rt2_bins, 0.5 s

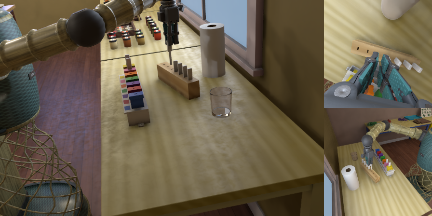R 825 57 203, 0 1 -100, 42 -91 0, 10. Camera 802 -1383 604, -3 89 -45, 99 -2 -11

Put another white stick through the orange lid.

0 60 88 162 127 128 99 239
